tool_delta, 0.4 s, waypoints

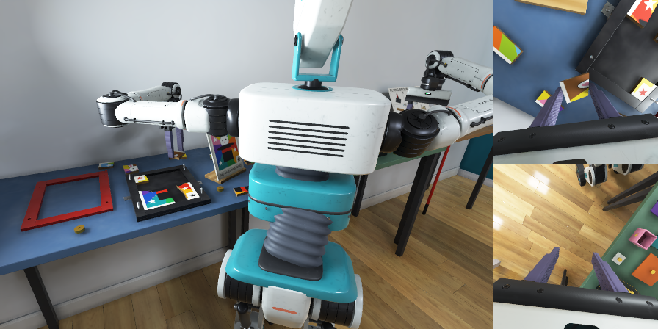R 645 294 956, 0 100 0, -78 0 63, 74. L -292 434 1059, -1 100 1, -34 0 -94, 60. Base. Camera 1323, 1 42 91, 100 -3 0

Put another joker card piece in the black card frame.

R500500500500500500500 L494599501499501446494 B500500500
